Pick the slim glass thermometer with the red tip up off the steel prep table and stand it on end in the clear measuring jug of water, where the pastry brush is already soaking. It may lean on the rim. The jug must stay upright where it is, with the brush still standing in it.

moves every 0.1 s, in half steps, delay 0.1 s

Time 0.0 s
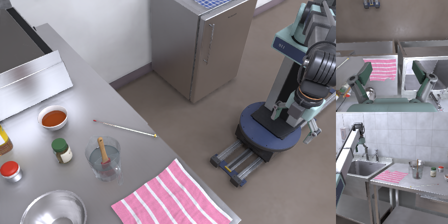C549 R593666372500600500564500423096e603618393

hold
B505500500
B518500500
B535500500
B548500500
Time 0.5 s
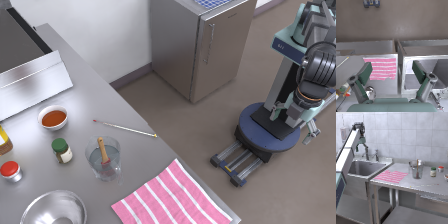C549 R590665370500600500564500423096e601618392

B553500500
B548500500
B536500500
B518500500
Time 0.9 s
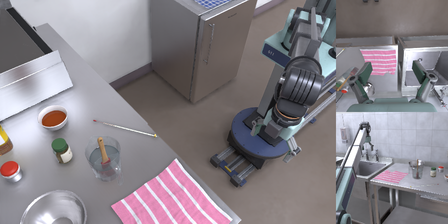C549 R573666357500600500564500423096e586618379

hold
hold
hold
hold
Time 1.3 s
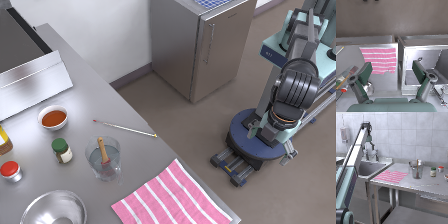C549 R572666355500600500564500423096e582618376

hold
hold
R479518517500506500494
R460538536500514500487
R433558559500522500500
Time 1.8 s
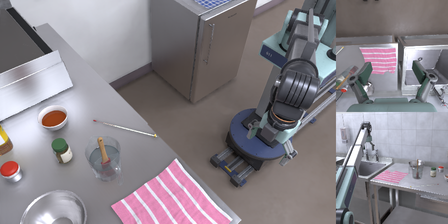C549 R572666356500600500563500423096e582618376

R420570572500526500492
R410576579500530500500
R405580583500530500494
R402580587500532500500
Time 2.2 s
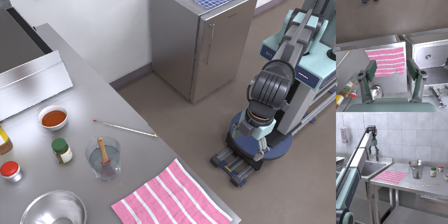C549 R560676365500600500553500415077e572627386

R402578587500532500493
R402578587500532500500
R401578586500530500494
R401578586502530501500
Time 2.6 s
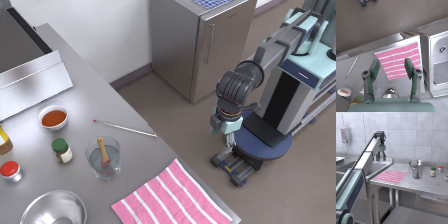C549 R545688379500600500538500407064e559639398

R401578586502530501494
R402576587502532501500
R402578587499532502493
R402578587499532502500
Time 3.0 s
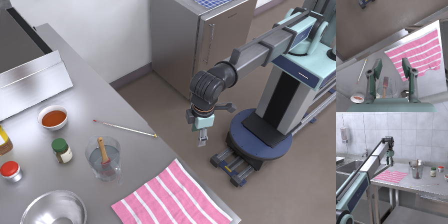C549 R530700392500600500522500403051e546649410

R404578585499530502494
R404580585500530500500
R404580585500530500494
R404584585500532500500
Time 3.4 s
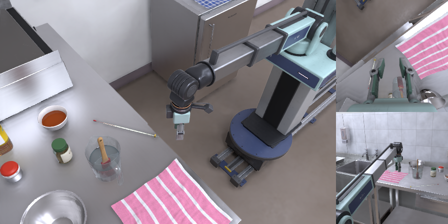C549 R515712405500600500506500400038e533660422

R405584583502532501500
R409590581502532501500
R412592576502530501500
R425592568500528500500
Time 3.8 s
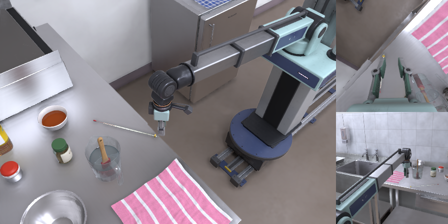C549 R500725418500600500489500401032e520672433

R437584556500524500500
R455570540500520500500
R471552526
R484532513500508500500
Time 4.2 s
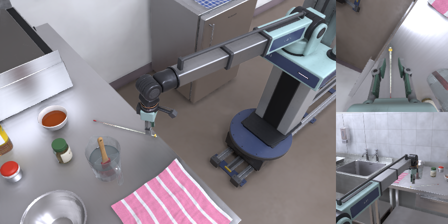C549 R489739427500600500475500403032e510683441

hold
hold
hold
hold
